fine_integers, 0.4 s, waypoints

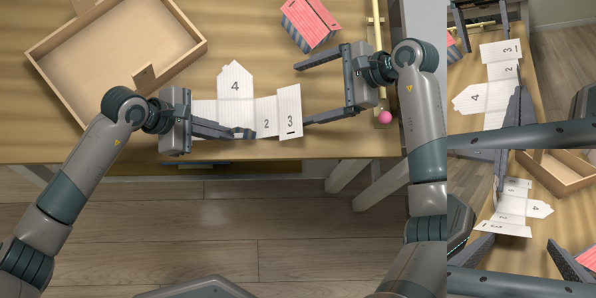R 571 -384 664, 17 69 -70, 97 -24 0, 113. L 526 -204 660, -17 -70 -69, -97 24 1, 1. Camera 194 -102 1893, 24 -7 -97, -26 -97 1
57123,-38392,66359,-19869,-15632,-8286,11342,52648,-20402,66049,15060,-19099,6337,68

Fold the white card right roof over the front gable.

58274,-33556,70298,-19764,-15600,-8371,11332,52669,-20344,65662,15121,-19115,6367,0
